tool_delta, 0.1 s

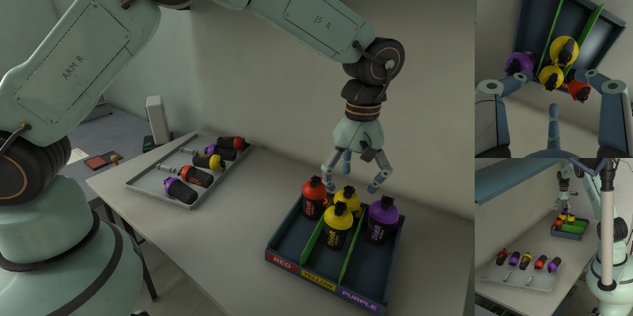R 229 345 462, 1 100 -1, -75 2 66, 75, tips 0 -46 146, 39 23 146, -39 23 146. Base. Camera 516, -3 51 86, 100 5 0

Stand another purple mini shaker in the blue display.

R521559498501502546501t500500500i500500500m500500500 B500500500
